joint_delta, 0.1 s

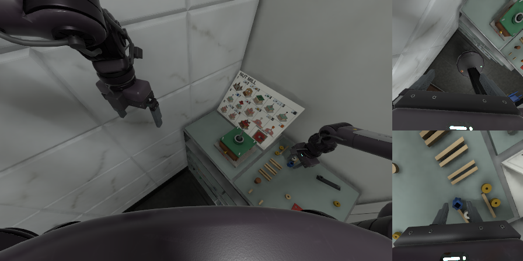R joints 84 75 -126 78 -48 6 -2, 383 -535 50, 0 0 -100, 99 14 0, 44. L joints 150 35 -124 120 -71 43 148, 393 148 441, 0 0 -100, -34 -94 0, 110. Torso joints 883. Base. Camera 127 -5 744, 58 -2 -82, -4 -100 0

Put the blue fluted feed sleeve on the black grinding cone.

R472481499480528507508500 B500500500
